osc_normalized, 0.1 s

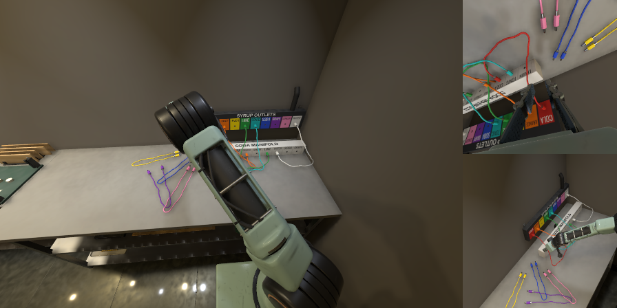R 698 255 188, 55 -15 -82, 25 97 0, 29. Base. Head -4 44. Camera 2 130 756, 72 -5 -69, -7 -100 0

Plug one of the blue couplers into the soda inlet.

[0.073, 0.080, -0.101, -0.013, -0.029, -0.028, 0.57, 0.000, 0.000, 0.000, 0.000, 0.000]
